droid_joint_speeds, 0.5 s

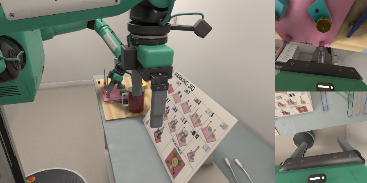R joints 11 112 2 105 115 -97 14, 425 -549 384, 0 0 -100, 0 -100 0, 110. L joints 97 35 -122 104 118 -76 57, 446 170 66, -50 0 -86, -1 -100 0, 16. Torso joints 651. Base. Camera 312 -871 579, 26 86 -44, 96 -28 2

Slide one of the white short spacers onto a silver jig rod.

[-0.01, 0.00, 0.00, 0.00, 0.00, 0.00, 0.00, 0.00, -0.01, 0.00, 0.00, -0.01, 0.00, 0.00, 0.00, 0.72, 0.000, 0.000, 0.000, 0.000]
